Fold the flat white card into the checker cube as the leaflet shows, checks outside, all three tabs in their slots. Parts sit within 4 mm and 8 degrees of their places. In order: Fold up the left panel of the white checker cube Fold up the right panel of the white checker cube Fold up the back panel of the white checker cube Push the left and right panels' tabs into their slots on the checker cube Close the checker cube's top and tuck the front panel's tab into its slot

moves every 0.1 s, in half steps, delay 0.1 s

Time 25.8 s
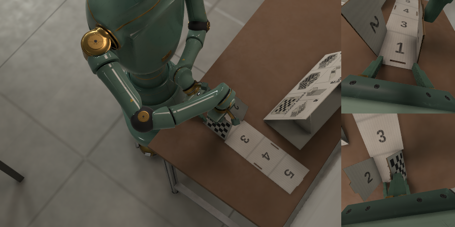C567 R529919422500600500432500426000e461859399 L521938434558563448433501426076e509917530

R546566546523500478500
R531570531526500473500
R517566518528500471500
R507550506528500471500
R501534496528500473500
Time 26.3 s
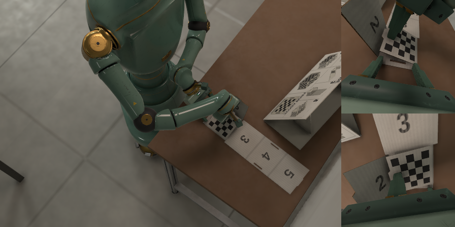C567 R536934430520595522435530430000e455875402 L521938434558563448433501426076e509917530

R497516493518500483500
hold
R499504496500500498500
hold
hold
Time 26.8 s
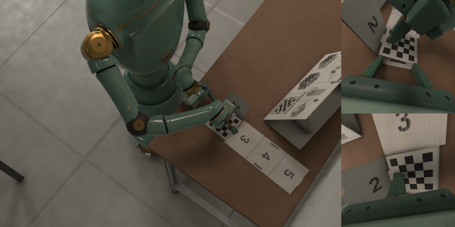C567 R536936430528591530438541433000e450879401 L521938434558563448433501426076e509917530

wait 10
R499500496
R496488491504506499500
R491476486509514498500
R489468484513516496500
R489466484513516496500
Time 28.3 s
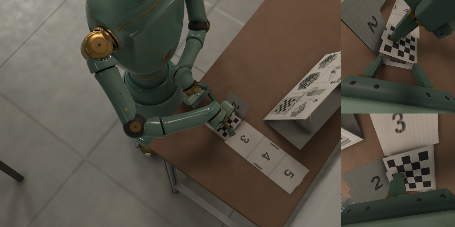C567 R535932427532589532434545440000e446878399 L521938434558563448433501426076e509917530

R488466479513516496500
R487468475513516496500
R487468473515516497500
R485470473515516497500
R481472472513516496500
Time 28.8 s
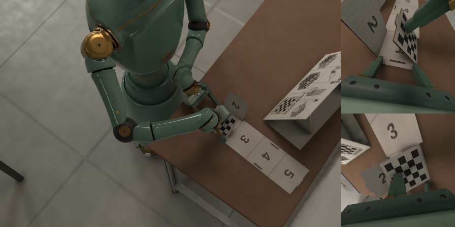C567 R531923421540584537428554456000e437876394 L521938434558563448433501426076e509917530

R477476473513514496500
R475476472513516496500
R473478470515516497500
R466478458517520495500
R454480446522524494500 L502516502
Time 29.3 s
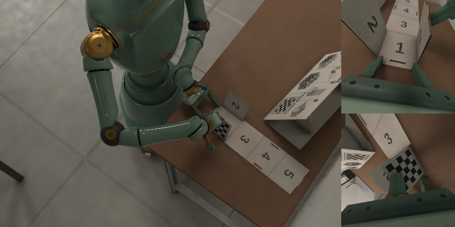C567 R522916412550576541424562478000e425874391 L521938434558563448433501426076e509917530

R457486438522528492500 L500504502
R469490443522526492500 L499492504502502502500e504498499
R485494464513516496500 L502490502e517494495
R495496487504506499500 L502492502500500500500e531490490
R506502493504504499500 L491496496504500503475e520490480
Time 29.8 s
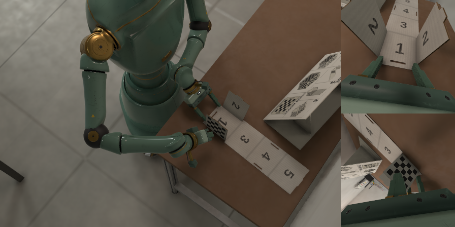C567 R517914402559569542425566497000e413874390 L521937434557564448432501426076e513916530

R522510470511514496500 L465492481512500513500e480490459
R539516449519522496500 L448488463518500520480e451486439
R549520440522526494500 L463488452517500518500e467476430
R553522441522528494500 L492490449512500513500e499470434
R553524450522528494500 L520494453e519470449
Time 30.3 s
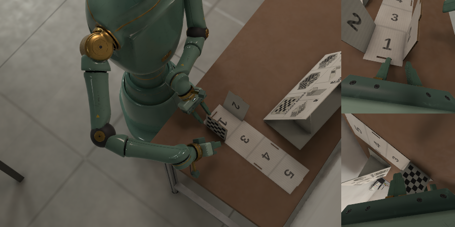C567 R526918390569560540429567521000e421878392 L513934425548576457432501426038e508911515

R553528458522530492500 L527498458
R553536468520530492500 L517500477
R554542476520528494500 L506498493500500500503
R557544483522528494500
R549540488520526494500 L502500502500500500495
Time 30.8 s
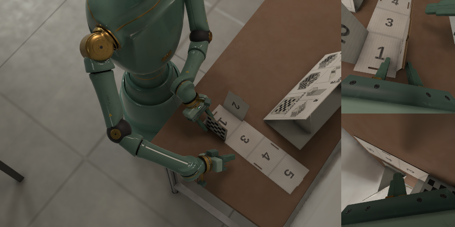C567 R542928381582547532443563553000e435885399 L517934419548577457432501426041e511908510

R530526494511516496500
hold
hold
hold
hold
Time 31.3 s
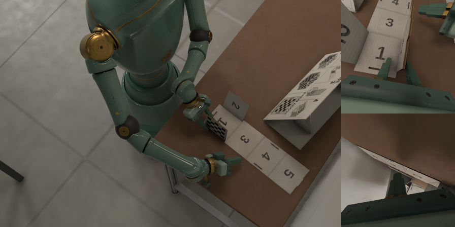C567 R545930381584545529447562558000e439887402 L517934419548577457432501426036e511908511

hold
hold
hold
R497498504
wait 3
L498498498500500500482
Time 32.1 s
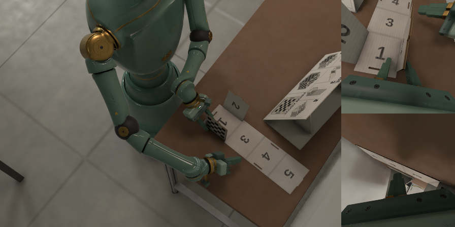C567 R544930381584545529447562558000e438887402 L517934419548577457432501426036e511908511

L496498497500500502473
L496498497
L498500500
hold
L500500502500500500491
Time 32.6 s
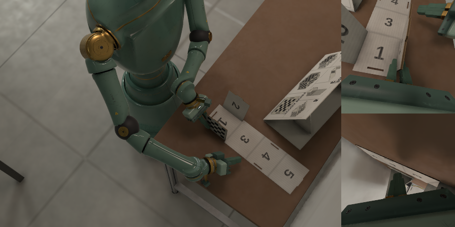C567 R544930381584545529447562558000e438887402 L517934419547577457432500426009e510908510

hold
hold
L500500500
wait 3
L498498502497500495500
L497498504492500490500
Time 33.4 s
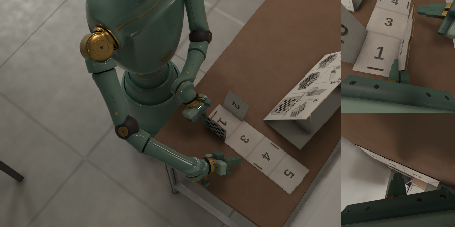C567 R544930381584545529447562558000e438887402 L517934419548576457432501426002e510908510

L497494505485500483500
L494492507480500478500
L493492507477500475500
R502500502 L493492507476500477500
R509500508 L493494507480500480500e514504513
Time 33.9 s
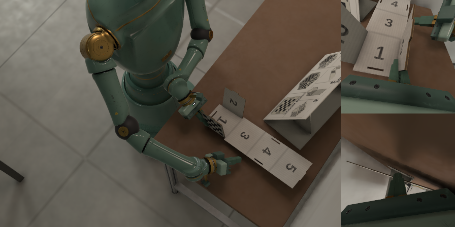C567 R544930381584545529447562558000e438887402 L516932420561557445433501426002e512910515

R521500518 L493496507485500483500
R537500538 L495498505490502490500
R547502548 L498502502498502498500
R546494526500498500500 L502506498508500510500
R535482499500496502500 L505508495518500520500
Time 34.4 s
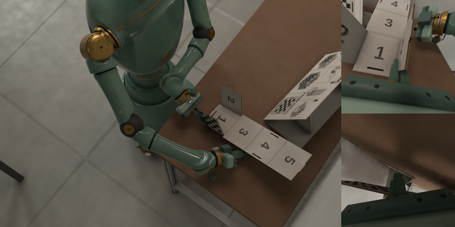C567 R554931389584545530446562558000e445887405 L515931421564551442432501426002e513910516

R518462493496488501500 L507512493523500525500
R501444504492478500500 L508512491525500526500
R489430516492472500500 L506512493525500526500
R481428523492470500500 L503512495522502523500e496488479
R473428533492470500500 L500510498513502515500
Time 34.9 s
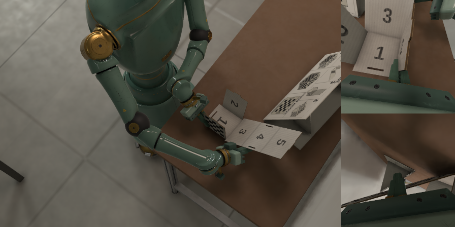C567 R554917390577548542437564543000e448880401 L517934419551573455433501426002e510908511

R463434540492470498500 L500506498508502510500
R461442543494472499500
R461454539494474499500
R476474526
R489490512500494500500
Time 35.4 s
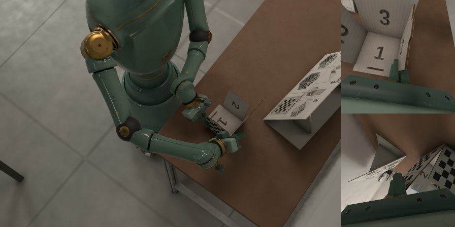C567 R545904399567550554430567524000e441876396 L517934419548577457433501426002e510908510

R497500504
hold
R497498504500498498500
R487490514498492498500
R476482526498486498500
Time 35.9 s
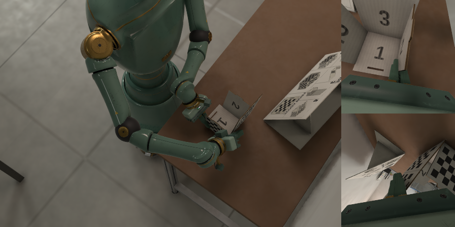C567 R544903401566550556430568522000e440877396 L517934419548577457432501426002e510908510

R471480531496482497500
R469484532496480497500
R471490531496474497500
R473496531497470495500
R475506532496476497500
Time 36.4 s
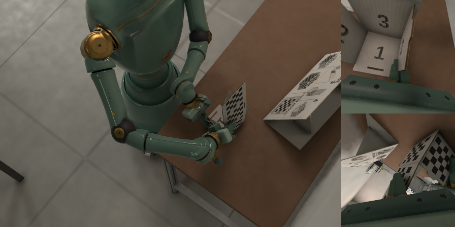C567 R537900409555550567429570506000e438876395 L517934419548577457432501426002e510908510

R475514534496486499500
R476520530495494503500
R481520525497498505500 L500502500500502502528
R489516516
R492512511498500502500 L502502500502500502500
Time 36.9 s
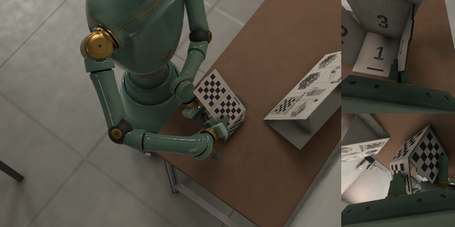C567 R531903415550553569428570499000e434878394 L517934419548577457432500426030e511908510

R495508503498500502500
R498506502 L495500505
R498504502 L474498527e496512518
R498506502 L459496553500504500492e499522536
L478492571498514498500e522528562
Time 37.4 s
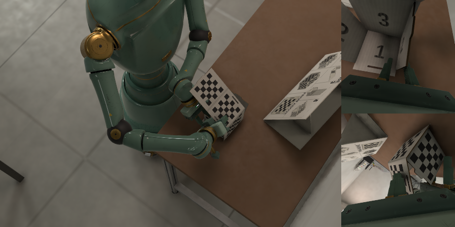C567 R531905415550553568428569499000e433879394 L512934424547577457432500427030e510910514

R500504502498500502500 L511490578498524498483e553526582
R500504502 L535488579498532498500e581514592
R500504502 L547488573498536498496e597498593
R500504502500502502500 L550486565498538500500
R500506502 L551484559500540500500
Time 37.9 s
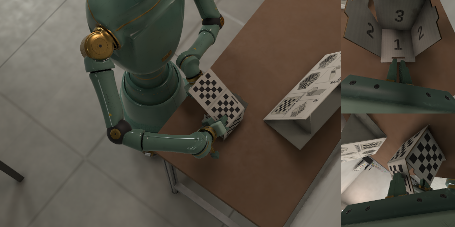C567 R530905416549554568427569498000e433878394 L520931443534575444414500448008e530912537

L549482553502538500500
R500506500 L547482548502538500492
R500506500498500502500 L546482546502538500500
R500506502 L547482538502540500500
R498510502498500502500 L549482512502538500500
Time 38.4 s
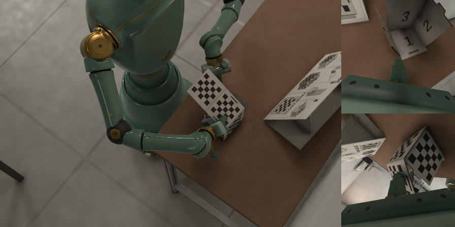C567 R530906416549555568427568498000e433878394 L533926456511576436401501484000e551899556

R498514502495500503500 L552484484502538500500
R498516502 L555486462502538500500
R498514502 L553486451502536500500
R498510502500502502500 L534488464502522502500
L513492486500508502500
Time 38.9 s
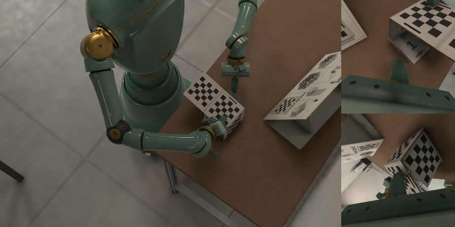C567 R530908416548557567426567497000e432879395 L545923448493577437401500510000e562887553

hold
R500504500
hold
L496500497
L482494490
